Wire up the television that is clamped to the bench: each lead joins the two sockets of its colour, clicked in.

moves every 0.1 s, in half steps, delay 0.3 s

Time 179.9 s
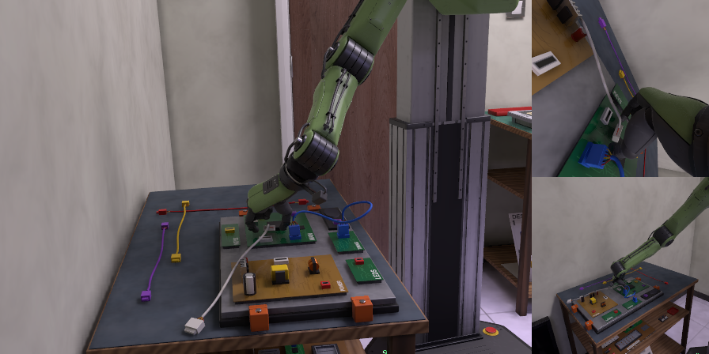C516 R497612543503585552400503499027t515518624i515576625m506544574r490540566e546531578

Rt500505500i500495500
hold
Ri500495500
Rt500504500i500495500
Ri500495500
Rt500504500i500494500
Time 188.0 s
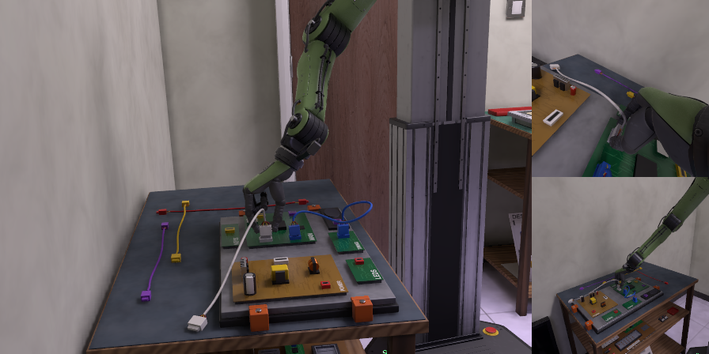C516 R495609537499599484400497490011t516528625i516562625m506545563r490543556e537517604

R500504498
hold
R500502502502500500500
R500502502
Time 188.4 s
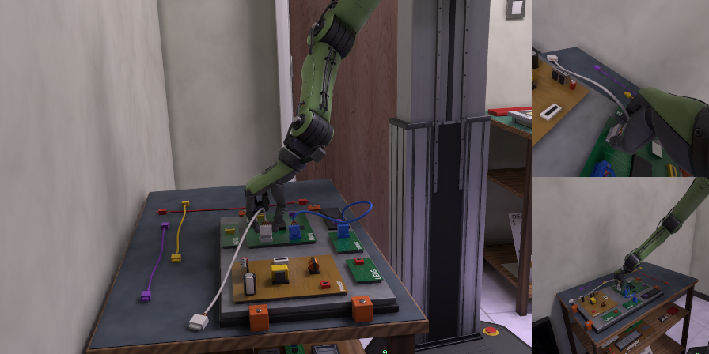C516 R495609536497600493401496490011t516528625i516562625m506545563r490543556e539518600

hold
Rt500517495i502485495
hold
Rt501527490i504475490r500499501
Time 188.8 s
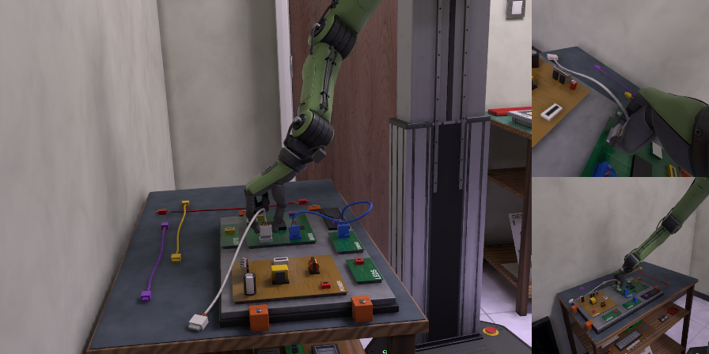C516 R495609536497600494401496490011t516528625i516562625m506545563r490543556e539518599

R500504504t504539482i507464481
Rt504540481i508463480
R500506504t504540481i508462480r500500499
hold
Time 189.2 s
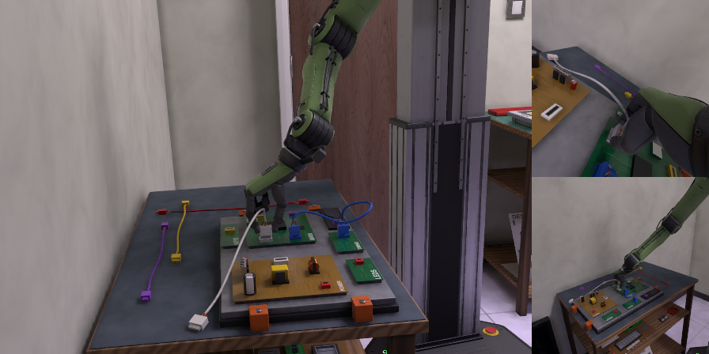C516 R495609536497600494401496490010t516528624i515562625m506545563r490543556e539518599

R499508506i508462479
hold
R499510506502502498500
R499510506
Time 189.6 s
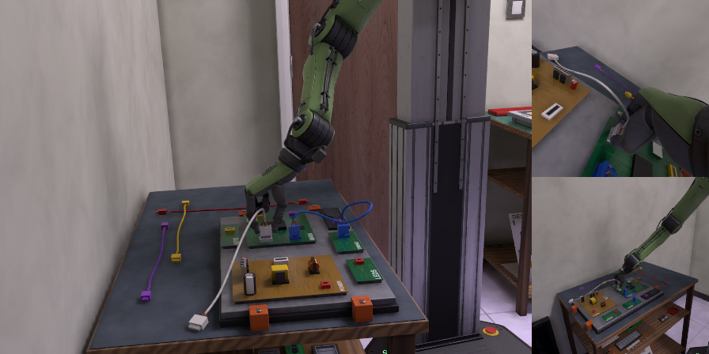C516 R495609536497600494401496490009t516530624i515563625m506545563r490543556e540518599

R499512508
hold
hold
hold
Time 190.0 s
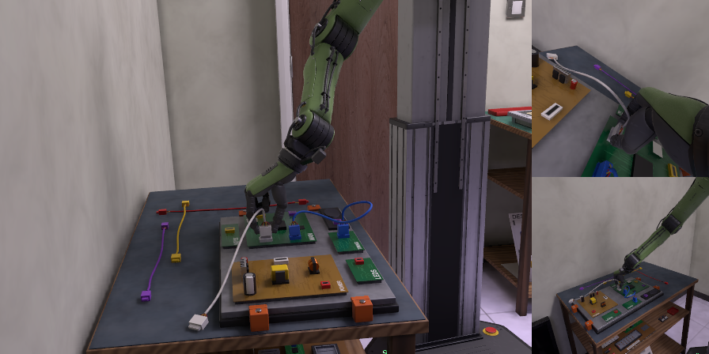C516 R495609536497600494401496491009t516530624i515563625m506545563r490543556e540518599

R499510506
R499508506502496498500
R500506504502492500500t503538482
R500506502502488500500
R500504502500486500500
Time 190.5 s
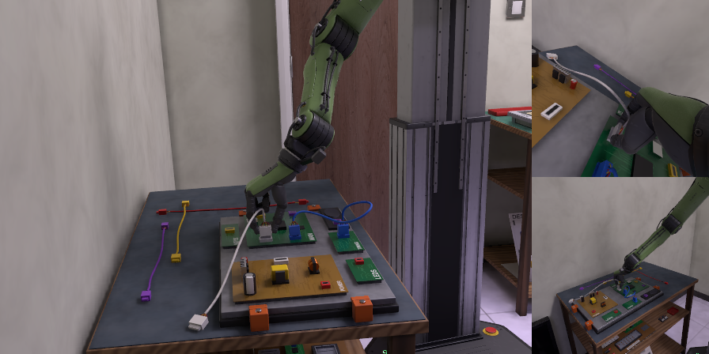C516 R496609536497600494401496490009t516530624i515563625m506545563r490543556e540518599

R498504504500488500500
R498506502500490500500
R500506502502500500500
R500508504502508500500
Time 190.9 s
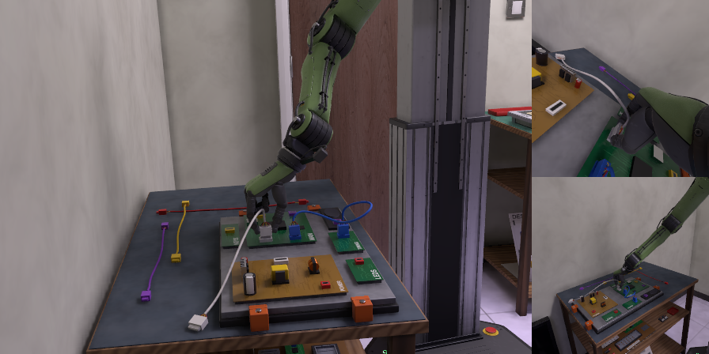C516 R495609536497600493402496481009t516530624i515563625m506545563r490543556e539518601

R500508504500510498500
R499510506500508498500
hold
R499512506
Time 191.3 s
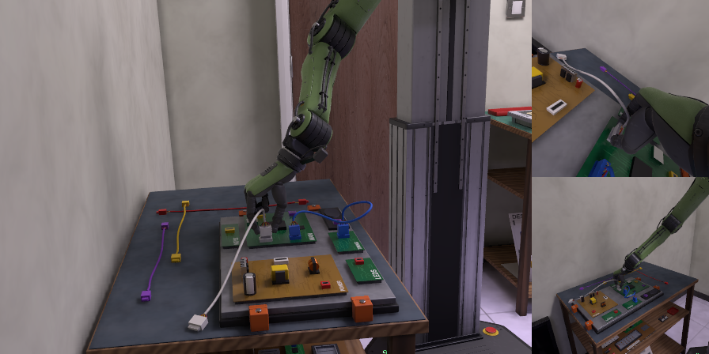C516 R496609536497600494402496483009t516530624i515563625m506545563r490543556e539518601

hold
hold
R499508506502502500500
R497506506502504500500
